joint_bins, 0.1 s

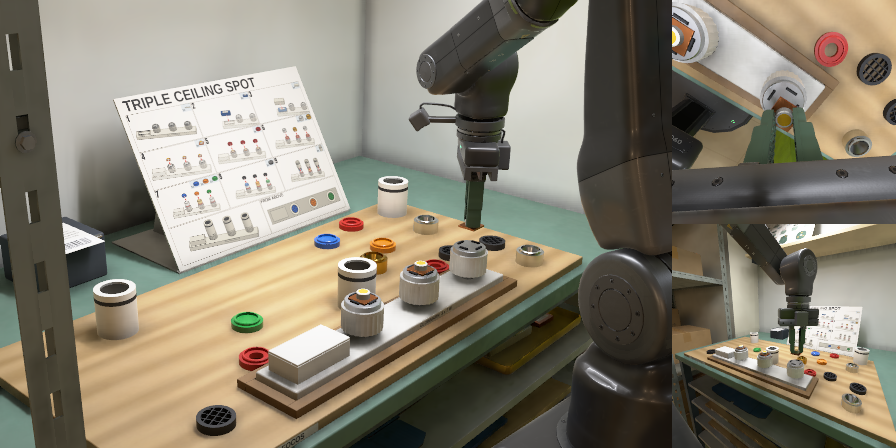R joints 14 23 101 0 56 -59, 428 -162 137, 0 0 -100, 70 -71 0, 16. Torso joints 469. Base. Camera -293 792 574, 68 -64 -36, -68 -73 1

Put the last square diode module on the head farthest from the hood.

128 130 130 128 124 127 19 128 128 128 128
